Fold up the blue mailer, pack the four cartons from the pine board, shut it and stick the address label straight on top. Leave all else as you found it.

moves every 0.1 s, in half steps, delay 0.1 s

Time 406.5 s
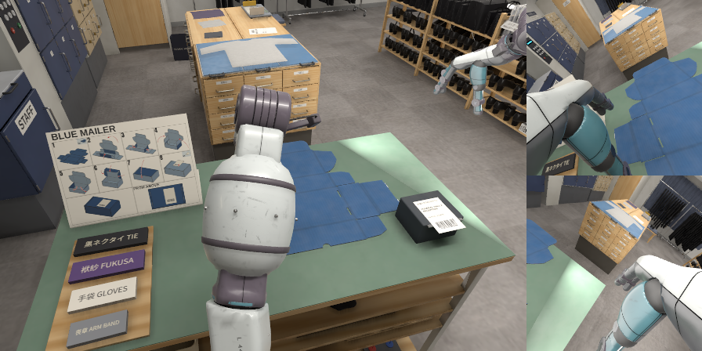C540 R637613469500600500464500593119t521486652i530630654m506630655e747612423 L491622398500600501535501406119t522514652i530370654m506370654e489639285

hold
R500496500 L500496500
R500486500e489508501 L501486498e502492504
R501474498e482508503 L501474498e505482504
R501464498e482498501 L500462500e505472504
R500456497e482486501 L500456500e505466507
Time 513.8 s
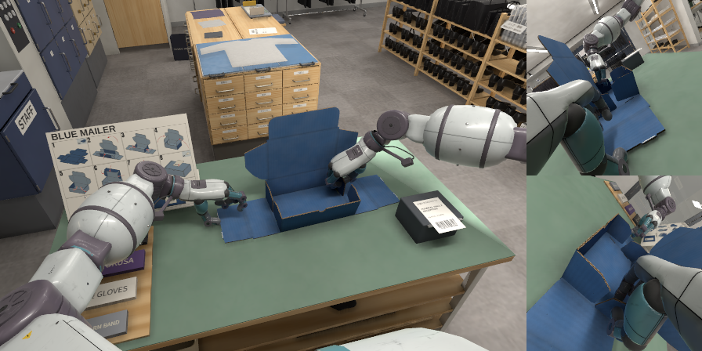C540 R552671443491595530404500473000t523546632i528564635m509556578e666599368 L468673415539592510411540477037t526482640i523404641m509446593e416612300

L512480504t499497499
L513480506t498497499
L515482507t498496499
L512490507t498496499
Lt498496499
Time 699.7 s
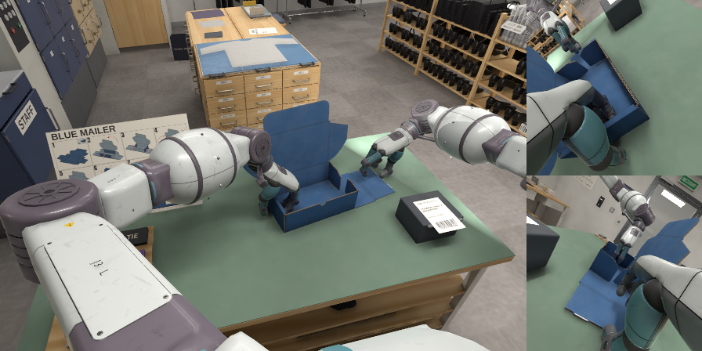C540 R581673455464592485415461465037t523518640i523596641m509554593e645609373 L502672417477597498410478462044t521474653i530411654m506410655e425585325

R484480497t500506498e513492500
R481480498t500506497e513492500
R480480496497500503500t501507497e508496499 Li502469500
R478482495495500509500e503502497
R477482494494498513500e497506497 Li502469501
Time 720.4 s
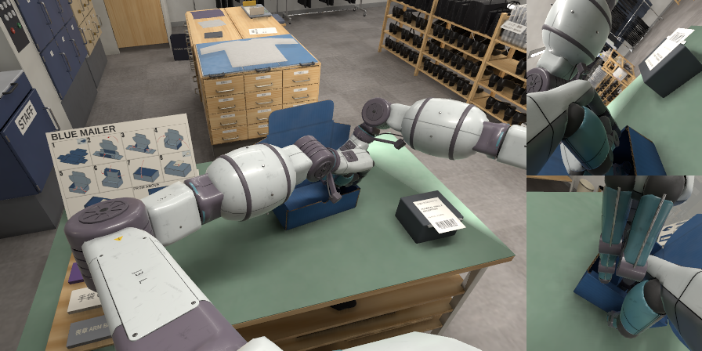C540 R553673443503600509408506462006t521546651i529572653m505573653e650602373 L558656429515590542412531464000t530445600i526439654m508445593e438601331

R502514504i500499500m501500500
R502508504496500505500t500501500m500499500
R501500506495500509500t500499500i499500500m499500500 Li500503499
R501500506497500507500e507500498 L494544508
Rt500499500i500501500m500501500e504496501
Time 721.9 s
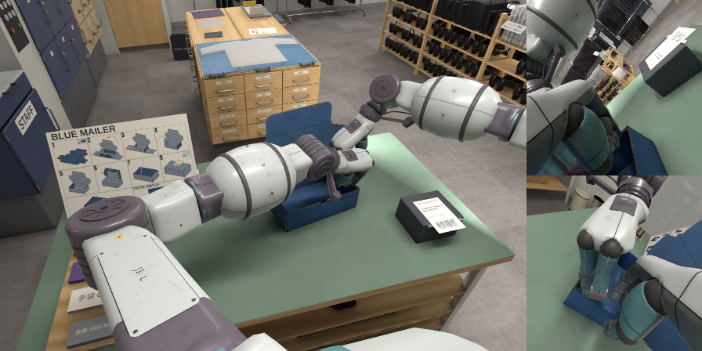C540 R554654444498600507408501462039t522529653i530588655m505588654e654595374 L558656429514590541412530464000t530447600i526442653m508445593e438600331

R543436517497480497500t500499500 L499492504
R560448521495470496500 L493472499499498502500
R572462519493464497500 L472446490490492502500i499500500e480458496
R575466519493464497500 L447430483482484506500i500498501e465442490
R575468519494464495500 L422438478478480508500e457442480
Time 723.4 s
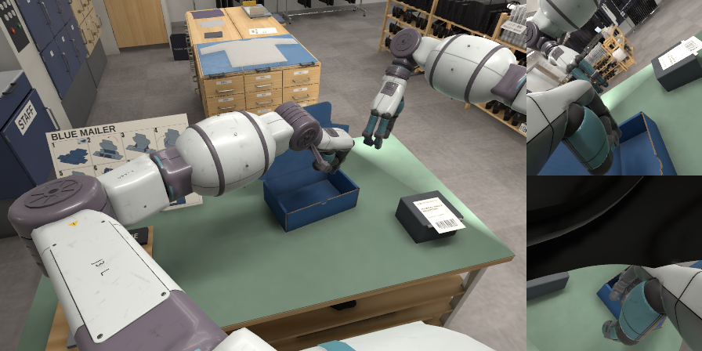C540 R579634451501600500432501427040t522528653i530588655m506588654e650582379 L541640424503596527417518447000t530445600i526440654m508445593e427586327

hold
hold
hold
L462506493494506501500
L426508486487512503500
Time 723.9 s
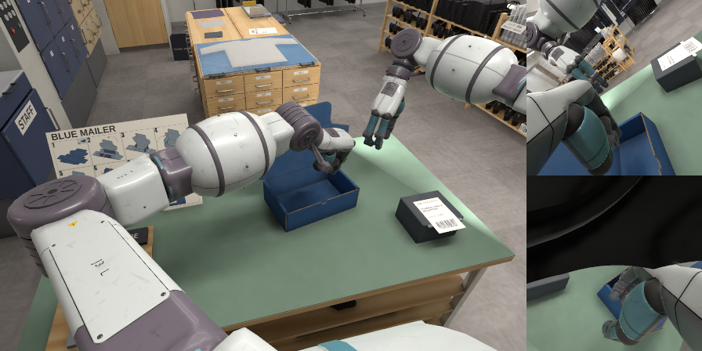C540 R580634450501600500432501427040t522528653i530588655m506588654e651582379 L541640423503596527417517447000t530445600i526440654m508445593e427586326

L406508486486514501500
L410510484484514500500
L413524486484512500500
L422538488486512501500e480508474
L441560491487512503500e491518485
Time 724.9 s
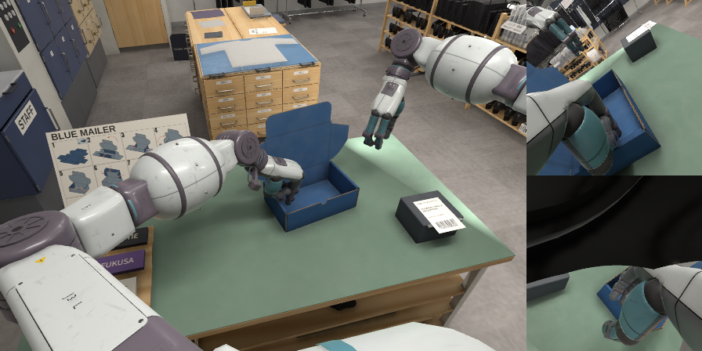C540 R580634450501600500432501427040t522528653i530588655m506588654e651582379 L510663417504600509408507461000t530445600i526439654m508445593e418592315

L454508484500506500500
L447504480500508500500
L436500477500510500500
L433500474500512500500e476494466
L432500476500512500500e478492467
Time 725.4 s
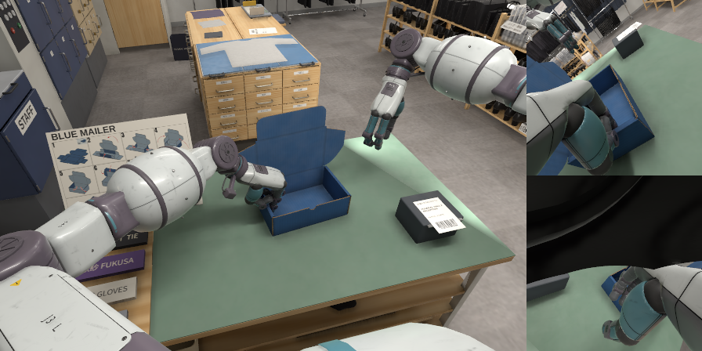C540 R580634450501600500432501427040t522528653i530588655m506588654e651582379 L496665412504599509406507467000t530445600i526439654m508445593e414594307

L436500477497512500500i500502499e480494471
L447502480497508500500
L457500486500506500500i500501500
L469498490500506500500i500502500
L484500495i500501500
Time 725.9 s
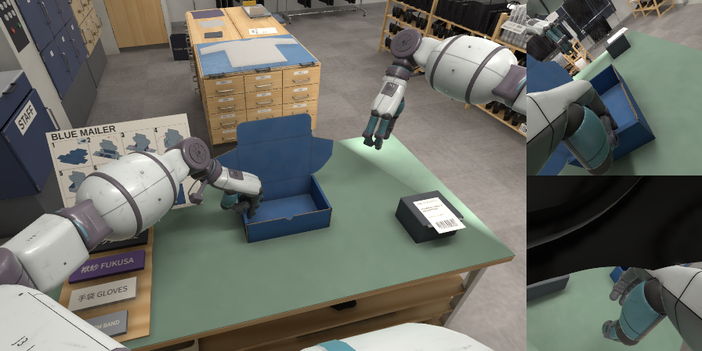C540 R580634450501600500432501427040t522528653i530588655m506588654e651582379 L482664407505599509403507475000t530445600i526440654m508445593e408593299

L504496501i500501500
L519486505
L519454502
L510420498e492462501
L503400497e488452498
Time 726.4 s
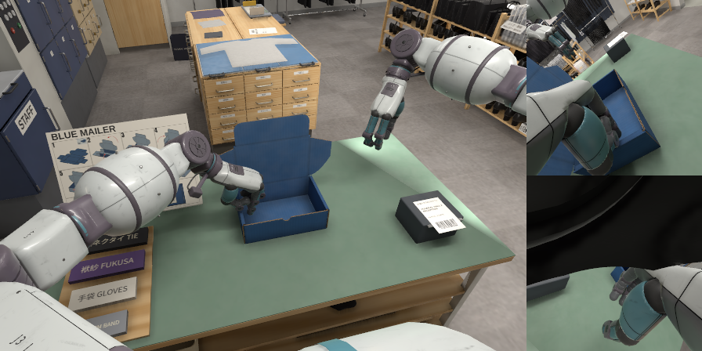C540 R580634450501600500432501427040t522528653i530588655m506588654e651582379 L484658407505599509403507476000t530445600i526440654m508445593e408592300

L502408494e491460498
L501446496
hold
R499502502
hold
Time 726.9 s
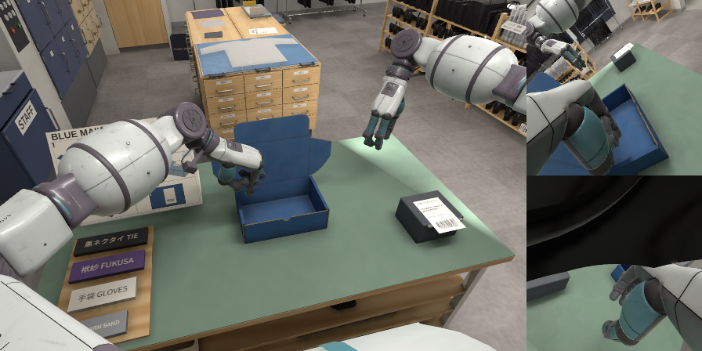C540 R580634450501600500432501427040t522528653i530588655m506588654e650582379 L484642406505599509403507476000t530446600i526440654m508445593e406584299

hold
hold
L501498498
L502496501
hold
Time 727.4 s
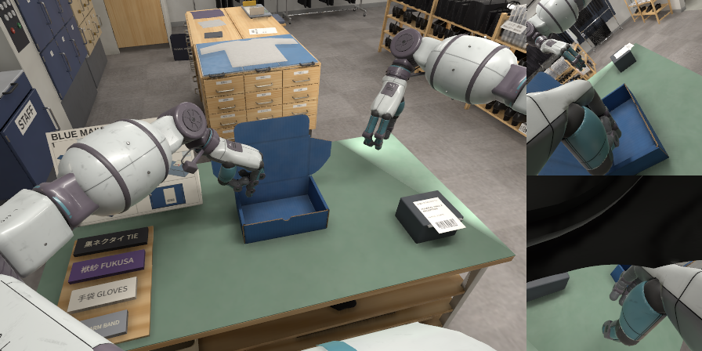C540 R580634450501600500432501427040t522528653i530588655m506588654e650582379 L484642406505599509403507476000t530446600i526440654m508445593e406584299

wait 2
Li500499500
Lt500498507i499490503m500500505
Lt497510535i497469505m499496524
Lt494539553i500448504m498470551
Lt492562543i503446499m498442553
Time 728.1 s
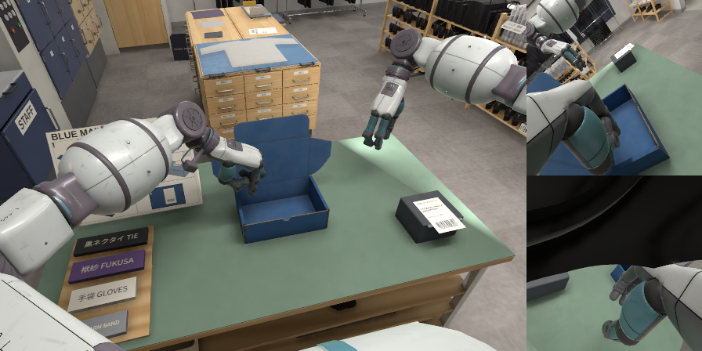C540 R580634450501600500432501427040t522528653i530588655m506588654e650582379 L484642406505599509403507476000t529445610i525430656m508446601e406584299

Lt495556519i505462496m499431534
Lt498533501i505477495
Lt499514498m500476501
Lt499506498
hold
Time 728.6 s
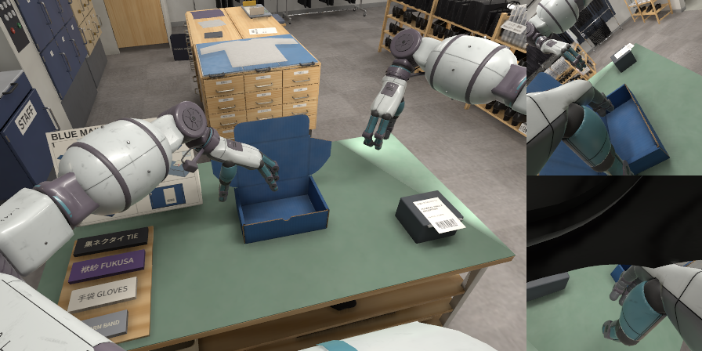C540 R580634450501600500432501427040t522528653i530588655m506588654e650582379 L484642406505599509403507476119t522511653i530372654m506372655e406584299

R497504497 L494500498t500497501i500504501m500502500
R480524476 L466492491t500493502i500508501m500506500
R460540454500502500500 L435482481t500490502i500511501m500509500
R442524435500510500500e533522485 L418480475t500490500i500511500m500510500e474484456
R432492425500518500500e542508483 L415484475500496500500t500490500i500510500m500511500e475482454
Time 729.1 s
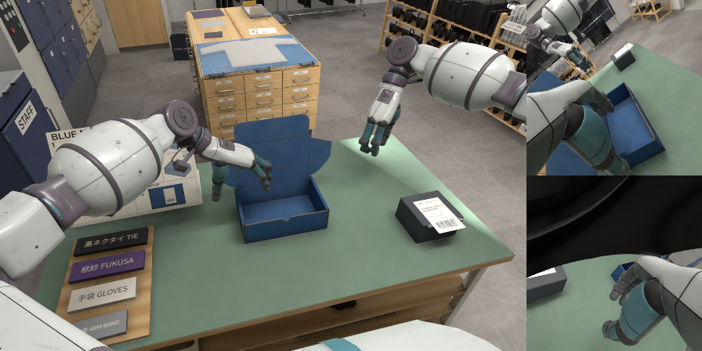C540 R576639446501600500432501427040t522528653i530588655m506588654e652585378 L477640405505600509403507476109t521506654i530379655m506375655e404583295

R429474419500522503500e541504484 L415488475497484500500t500491500i500510500m500511500e474484446
R435474424500522503500e533504485 L416488476497470500500t500491500i500504500m500511500e473484435
R459482452499514502500e519502492 L416488476497464500500t500497500i500504500m500505500e474482427
L414488476497462500500t500498500i500503500m500505500e475480429
R500500500497502503500 L414492476497462500500t500498500e479480431
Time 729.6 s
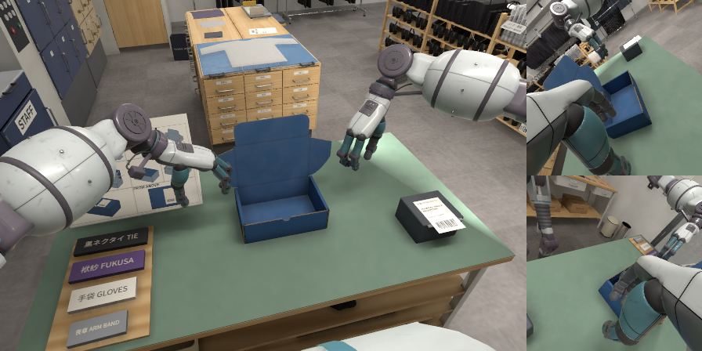C540 R559635427502600501421502439040t522528653i530588655m506588654e660586374 L455636398504600508409507459082t521493654i530391655m506391655e397579279

R500500503 L415490478497462500500e482480434
L416490476497462500500e485482436
L416490473498462499500t500497500i500503500m500502500e486482437
L417492469498462499500t500501500i500500499m499500500
L419496463497462500500t500500499i500501500m500501500
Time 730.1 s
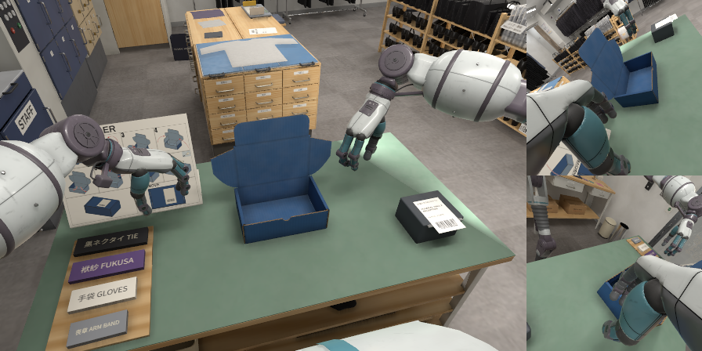C540 R559635428500600500420500439040t522528653i530588655m506588654e661586374 L433634392502600506429506430076t521491654i530394655m506394655e392574262

L424498457497462500500i500498500m500499500
L428500449497462500500t500499500
L433504443497462500500
L438506437499464502500
L443510433499464502500
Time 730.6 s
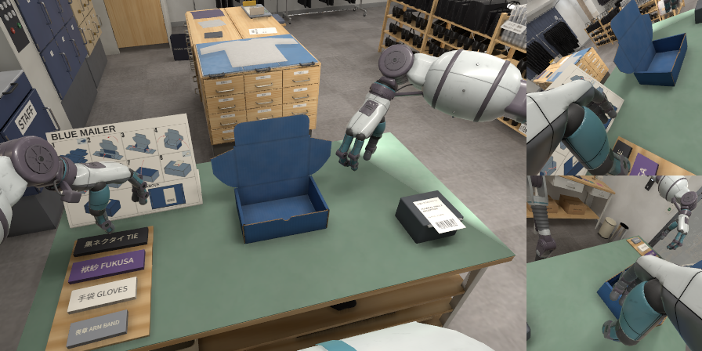C540 R559635427500600500420500439040t522528653i530588655m506588654e661586374 L413634380501600504457504410076t521490653i530394655m506394655e391570243

L449512430497462500500
L453514428497462500500
L455514425497462500500
L456514424497462500500
L455514425497462500500
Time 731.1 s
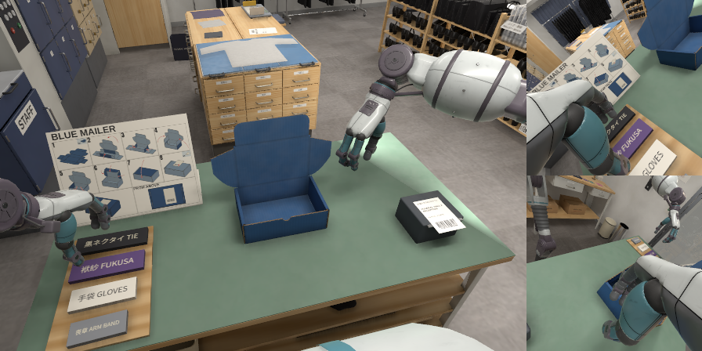C540 R559635427500600500420500439040t522528653i530588655m506588654e661586374 L399637361500600502491502400076t521490654i530394655m506394655e392564222

L455516425497464500500
L459514430497466500500e517484441
L472508455497478500500
hold
hold
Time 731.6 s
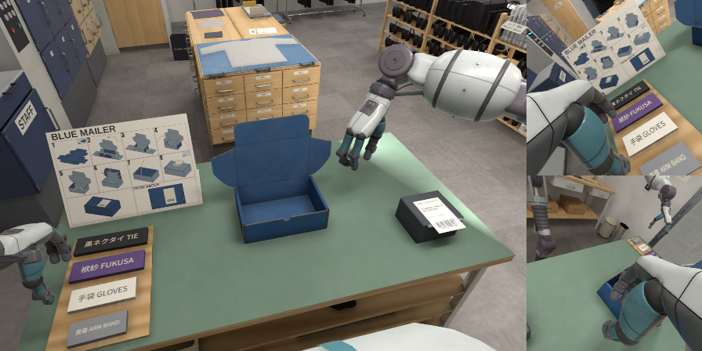C540 R559635427500600500421500439040t522528653i530588655m506588654e661586374 L388640343500600501521501402076t521490654i530394655m506394655e396559207

L500502503500500500500
hold
hold
hold
hold
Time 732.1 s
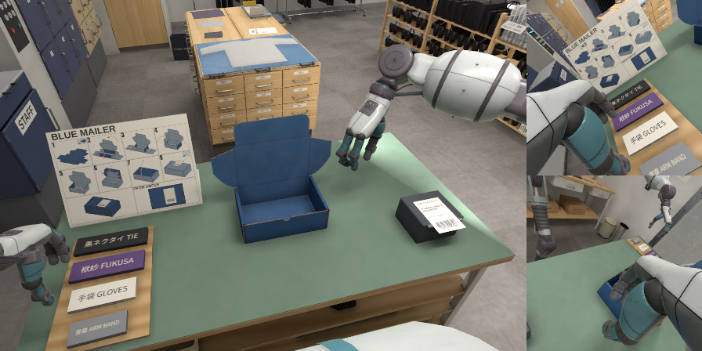C540 R559635427500600500420500439040t522528653i530588655m506588654e661586374 L388640343500600500521500402076t521490654i530394655m506394655e396559207

R500500503
R500498503
hold
hold
hold
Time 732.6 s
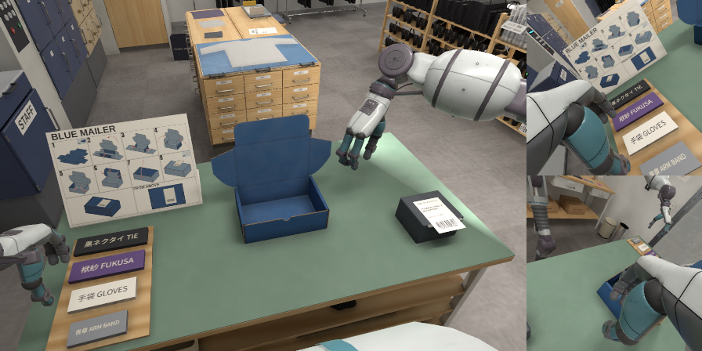C540 R559635428500600500420500439040t522528653i530588655m506588654e660586374 L388640343500600500521500402076t521490654i530394655m506394655e396559207

L500516538t500498500i500503500m500504500
L500532577t500496500i500505500m500505500
L500540598m500505500
L499540597t500496500i500504500m500503500
L500538595t500501500i500501500m500501500
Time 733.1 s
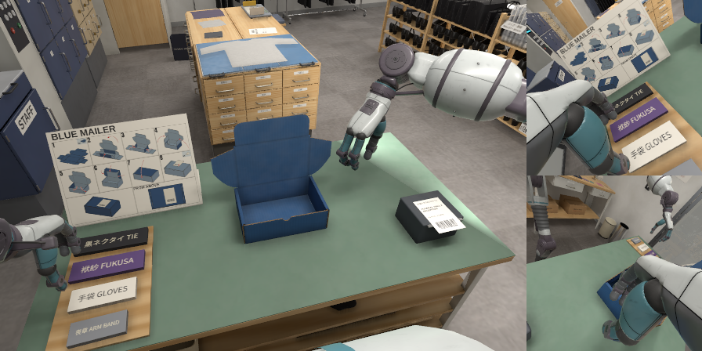C540 R559635428501600500420500439040t522528653i530588655m506588654e660586374 L388647358501600500521500402068t522487654i530398655m506399655e392565224

L500536592t500493499i500505499m500503499
L500536592t500500499i500501500m500501500
L501538594t500498500i500502500m500501500
L500538595i500498500m500499500
L501536588i500499500e506526587
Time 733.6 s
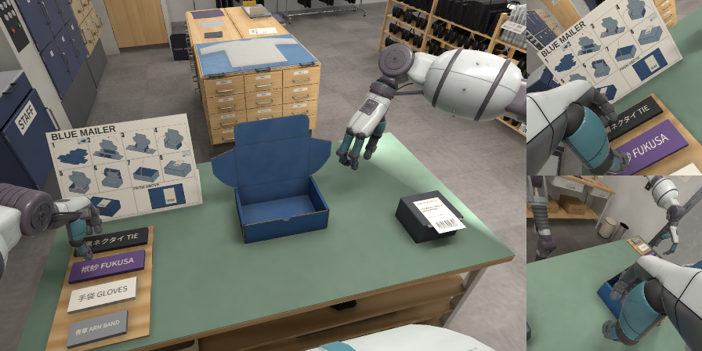C540 R559635428501600500420501439040t522528653i530588655m506588654e660586374 L388655380501600500521499402063t521484653i530401654m506400655e391573244

L500522557
hold
hold
L500498497
L500506500m500501500
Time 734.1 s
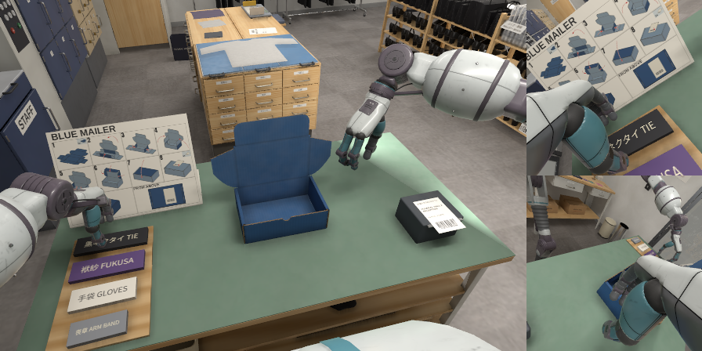C540 R559635428500600500420500439040t522528653i530588655m506588654e660586374 L388660392500600500521500402063t522484653i530400654m506400654e392576256

L501532506
L499554507
L501554506
L500540503
L498532499
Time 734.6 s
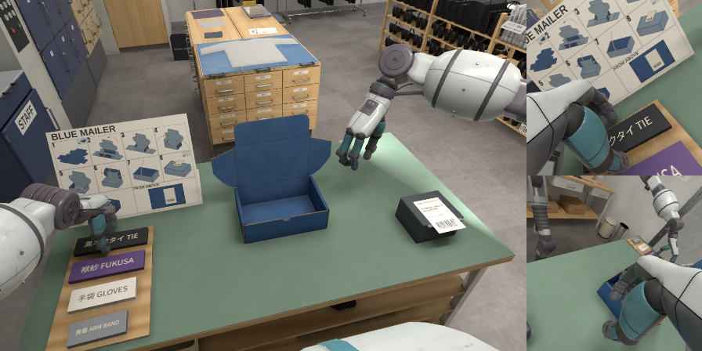C540 R559635428500600500420500439040t522528653i530588655m506588654e660586374 L388669393501600500521500402063t522484653i530400654m506401654e393579259

L500528497
L501518498
hold
Lm500500501
hold
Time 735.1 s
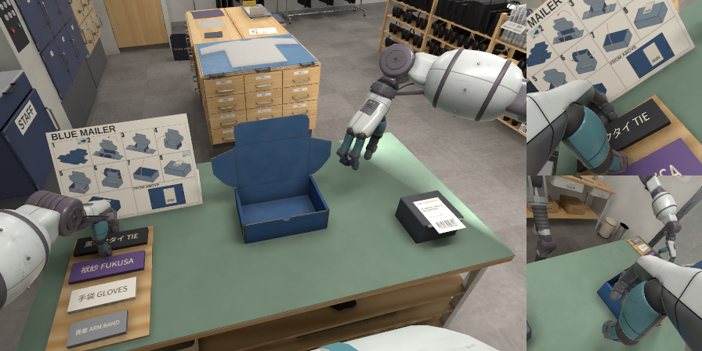C540 R560635427500600500420500439040t522528653i530588655m506588654e660586374 L388672393500600500521500402063t521483653i530400654m506401654e393581260

L501516498
L501510498m500499501
L501502498t500498500i500502500m500501501
Lt500495500i500505500m500505500
hold
Lt500496500i500505500m500505500
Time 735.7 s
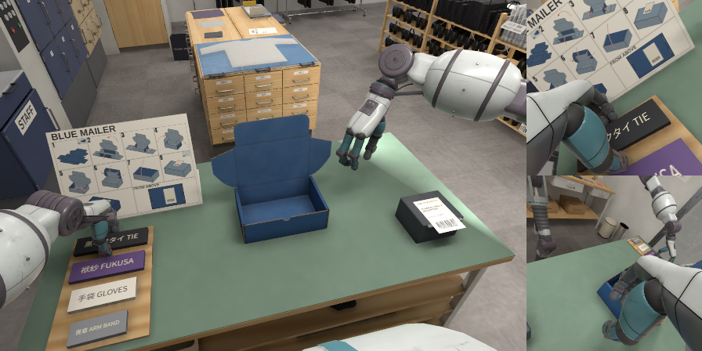C540 R559635428500600500420500439040t522528653i530588655m506588654e660586374 L388672393500600500521500402060t521482653i530402654m506401655e393581259

L501502498t500496500i500501500m500505500
Lt500501500m501500500
Lt500495499i500504499m500502499
Lt500494499
L500500500t501492499i500505499m500504499
L500486500t501491499i500505500
L500468500t501491499i500506500m500504500
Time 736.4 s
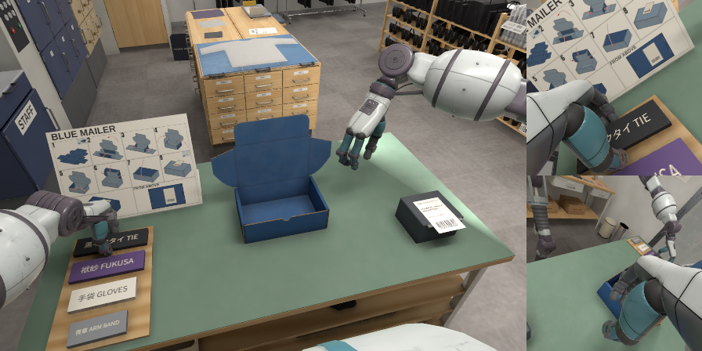C540 R559635428500600500420500439040t522528653i530588655m506588654e660586374 L388672393500600500521500402053t521478653i530406654m506405654e393581259

L500448500t500490499i500506500m500505500
L500440500t500488498i500507499m500505499
L500456500
Lt501486498i500509499m500506499
hold
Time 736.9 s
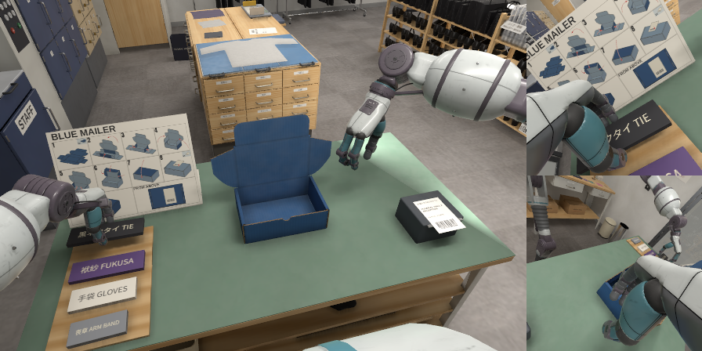C540 R559635428500600500420500439040t522528653i530588655m506588654e660586374 L388661393500600501521501402051t521478653i530406654m506406654e392578256

Lt501484498i500510499m500507499
hold
Lt501482497i500511498m500507498
L512476502e498488499
L529438505t501480496i500512498e497478497
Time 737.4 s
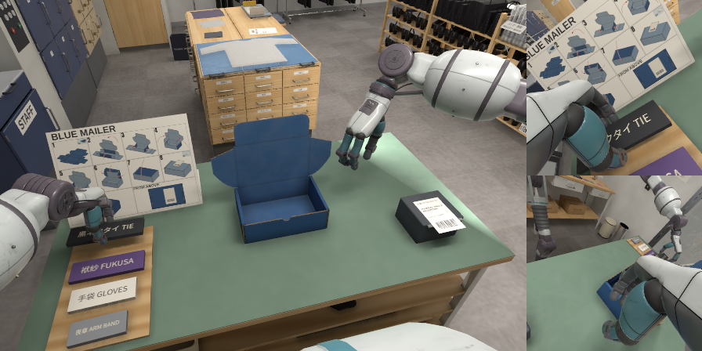C540 R559635428500600500420500439040t522528653i530588655m506588654e660586374 L388661393500600500521500402051t521477653i530407655m506406655e392578257

L552416509
L578428509t502478496i499512498m500508498
L596452511t502477496i499513498
L607474514
L610490514t502476495i500515497m501509498e505504535
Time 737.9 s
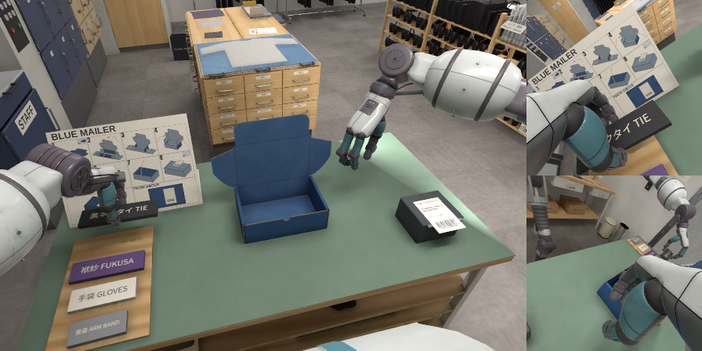C540 R559635428500600500420500439040t522528653i530588655m506588654e660586374 L404645395500600501521501402050t521477653i529407655m505407655e392574257

L611498515t502475495i500516497e505504538
L613498517e509510549
L613500517t502474495e511512553
L611500518e513510557
L610500520
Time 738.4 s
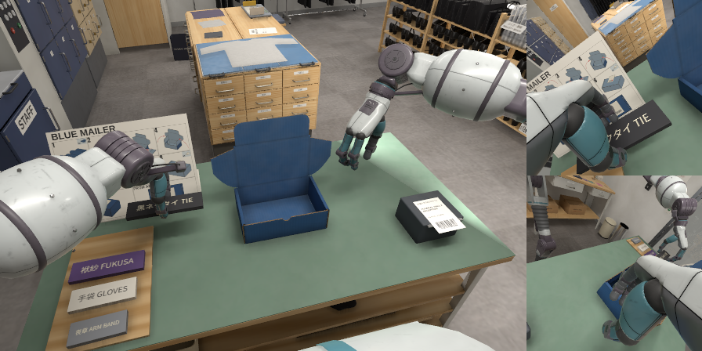C540 R559635428500600500420500439040t522528653i530588655m506588654e660586374 L433644399500600500521500402050t522477653i530407655m506406655e393576267

L610500522
L611500525
L609500527e530516578
L611500525e534512582
L611500525e539514583
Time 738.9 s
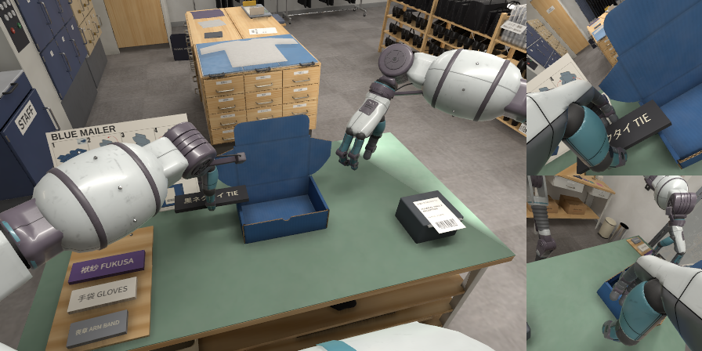C540 R559635428501600500420500439040t522528653i530588655m506588654e660586374 L462644405500600500521500402050t522477653i530407655m506406655e399580285

L611500525e543518584
L611502525e547518585
L611504525e551518583
L604518525e554522577
L592538523e555532565
